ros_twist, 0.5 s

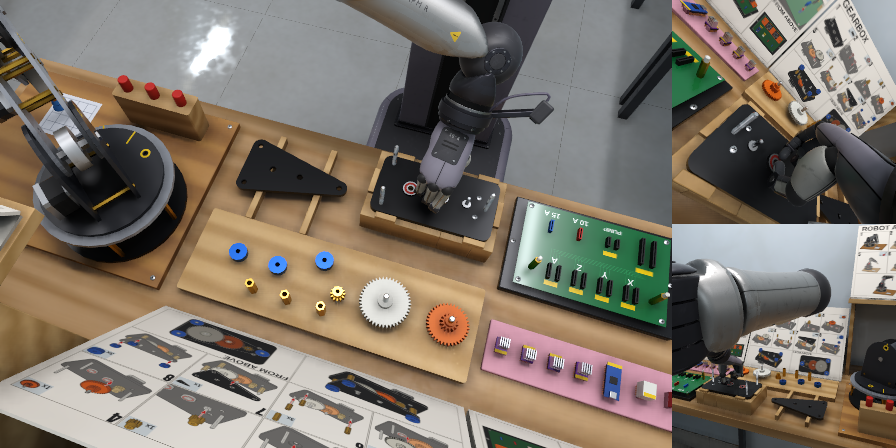R 463 12 52, 0 0 -100, 98 -19 0, 0, tips 15 30 90, 15 47 92, 5 36 62, -8 34 55. Base. Camera 809 -19 661, -39 -14 -91, -31 95 -2

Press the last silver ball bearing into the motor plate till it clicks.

twist: {linear: {x: 0.000, y: 0.000, z: -0.016}, angular: {x: 0.00, y: 0.00, z: 0.00}}
gripper: {position: 0.000}
thumb: {thumb_x: 0.000, thumb_y: 0.001, thumb_z: -0.002}
index: {index_x: 0.001, index_y: 0.002, index_z: 0.000}
middle: {middle_x: 0.000, middle_y: 0.000, middle_z: 0.000}
ring: {ring_x: 0.000, ring_y: 0.000, ring_z: 0.000}
cmd_vel: {linear: {x: 0.000, y: 0.000}, angular: {z: 0.000}}
